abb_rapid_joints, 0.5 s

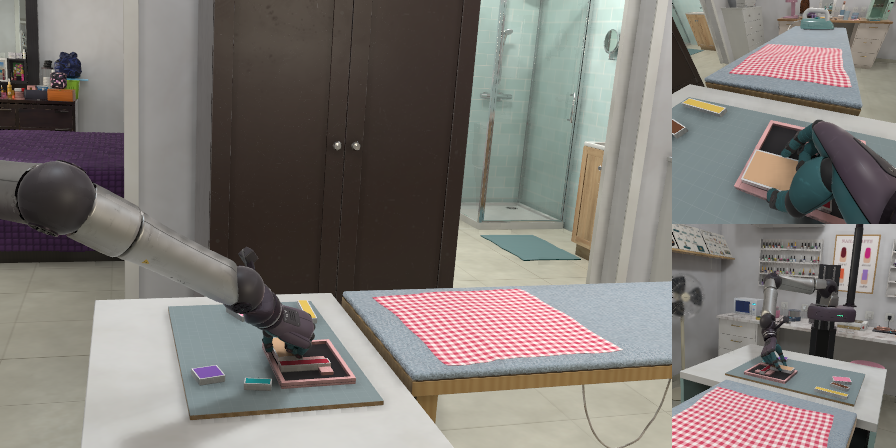R joints 64 86 58 78 -32 16 -4, 651 -162 38, 13 57 -81, 97 -24 -1, 28, tips 13 17 125, 15 74 126, 6 44 65, -10 42 58, -22 41 53. Torso joints 762. Base. Camera 20 -1380 604, 50 84 -23, 86 -50 6
MoveAbsJ [64.2,86.5,57.5,78.0,-32.3,15.6,-4.1], vmax, fine, tool0;
g_MoveTo 27.8;
Set_thumb [13.4,16.6,124.6];
Set_index [14.9,74.4,125.6];
Set_middle [6.3,44.4,65.2];
Set_ring [-9.8,41.8,57.9];
Set_little [-21.6,40.8,53.1];
Set_torso [761.6];
Set_base [0.0,0.0,0.0];

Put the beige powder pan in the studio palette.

MoveAbsJ [64.2,87.1,57.9,77.5,-32.5,16.2,-4.8], vmax, fine, tool0;
g_MoveTo 12.9;
Set_thumb [15.5,22.4,123.5];
Set_index [15.9,69.3,124.6];
Set_middle [6.3,44.4,65.1];
Set_ring [-10.0,41.0,58.3];
Set_little [-21.2,40.8,53.2];
Set_base [0.0,-0.1,0.0];
